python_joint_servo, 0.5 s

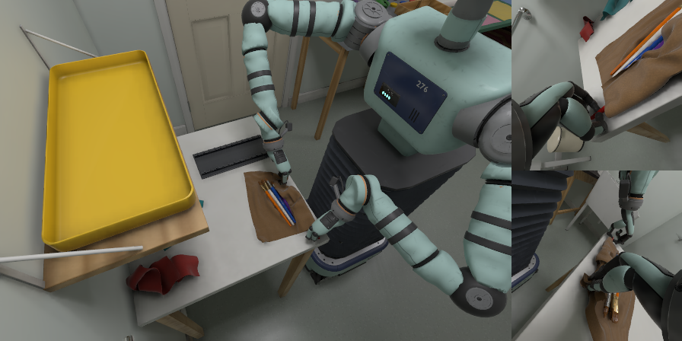R joints 95 50 -118 112 98 -12 -19, 385 -65 14, 0 1 -100, 0 100 1, 0, tips 13 37 105, 19 45 106, 4 47 105. L joints 37 46 -63 130 47 -118 130, 379 147 -2, 0 0 -100, -98 -21 0, 0, tips 15 -31 90, 16 -44 91, 5 -38 53. Torso joints 227. Base. Camera 676 337 709, -26 -53 -80, -91 40 3
right.servo_j([1.655, 0.869, -2.052, 1.951, 1.716, -0.208, -0.334])
right.gripper.move(0.000)
right.move_thumb(0.013, 0.037, 0.105)
right.move_index(0.019, 0.045, 0.106)
right.move_middle(0.004, 0.047, 0.105)
left.servo_j([0.639, 0.799, -1.098, 2.266, 0.828, -2.064, 2.261])
left.gripper.move(0.000)
left.move_thumb(0.015, -0.031, 0.090)
left.move_index(0.016, -0.044, 0.091)
left.move_middle(0.005, -0.038, 0.053)
torso.move(0.227)
base.move(0.000, 0.000, 0.000)

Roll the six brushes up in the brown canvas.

right.servo_j([1.632, 0.898, -2.037, 1.955, 1.751, -0.233, -0.384])
right.move_thumb(0.017, 0.072, 0.086)
right.move_index(0.014, 0.017, 0.091)
right.move_middle(0.004, 0.036, 0.100)
left.servo_j([0.639, 0.801, -1.097, 2.265, 0.827, -2.063, 2.260])
left.move_thumb(0.018, -0.043, 0.086)
left.move_index(0.020, -0.029, 0.077)
left.move_middle(0.005, -0.037, 0.053)
